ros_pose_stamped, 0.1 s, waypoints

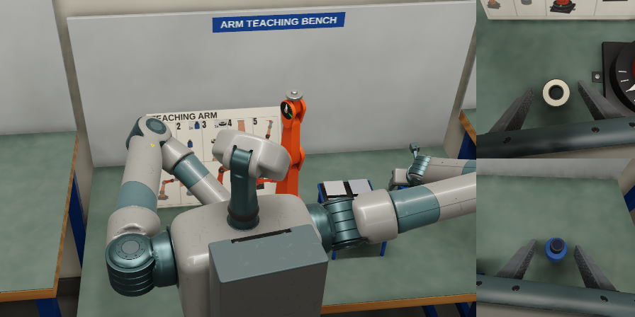R 473 -669 733, 57 -20 -80, -33 -94 0, 77. L 383 -46 726, 54 3 -84, 6 -100 0, 90. Base. Camera -859 260 2114, 74 -20 -64, -26 -97 1
right_pose: {position: {x: 0.4733, y: -0.6693, z: 0.7331}, orientation: {x: 0.934, y: -0.161, z: 0.315, w: 0.055}}
right_gripper: {position: 0.0772}
left_pose: {position: {x: 0.3832, y: -0.0456, z: 0.7256}, orientation: {x: -0.959, y: -0.028, z: -0.283, w: 0.007}}
left_gripper: {position: 0.0900}
base: {forward: 0.0000, left: 0.0000, turn_left: 0.000}

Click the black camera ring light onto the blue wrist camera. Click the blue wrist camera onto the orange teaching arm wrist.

right_pose: {position: {x: 0.4791, y: -0.6709, z: 0.7211}, orientation: {x: 0.935, y: -0.157, z: 0.312, w: 0.056}}
left_pose: {position: {x: 0.3856, y: -0.0459, z: 0.7196}, orientation: {x: -0.960, y: -0.027, z: -0.280, w: 0.008}}
